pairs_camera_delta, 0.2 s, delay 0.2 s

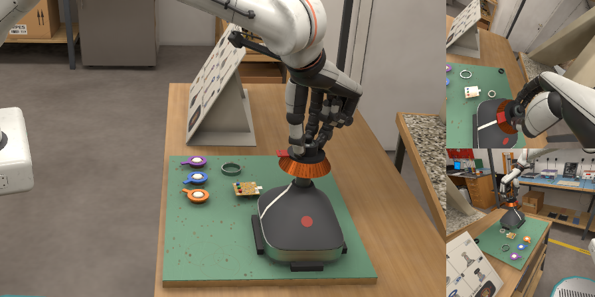R 159 -13 1081, -4 88 47, 63 -34 70, 32, tips 20 37 176, 33 91 178, 9 91 178, -14 61 79, -31 60 72. Base. Camera 720, 3 -89 -46

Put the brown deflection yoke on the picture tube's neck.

position x=-2 y=+42 z=+23 rotation rx=-0.1 ry=+0.1 rz=-0.1 grip=-15 thumb thumb_x=+2 thumb_y=+25 thumb_z=-7 index index_x=-2 index_y=-13 index_z=-4 middle middle_x=-1 middle_y=-11 middle_z=-4 ring ring_x=-1 ring_y=+0 ring_z=+0 little little_x=+1 little_y=-1 little_z=+1 | base forward=+0 left=+0 turn_left=+0.0
